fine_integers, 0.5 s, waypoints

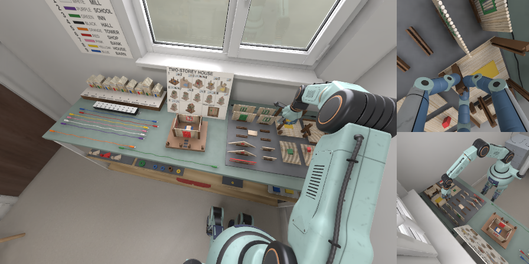R 633 -185 833, 18 -13 -98, 51 -84 20, 7, tips 0 -13 145, 7 4 142, -10 9 145. Base. Camera 43 224 1478, 53 11 -84, 21 -98 0
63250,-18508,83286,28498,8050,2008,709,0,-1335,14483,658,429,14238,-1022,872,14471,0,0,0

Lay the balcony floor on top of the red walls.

62903,-17567,90287,28286,7919,2936,0,0,174,13728,-472,-336,13445,558,-885,13229,13,7,0
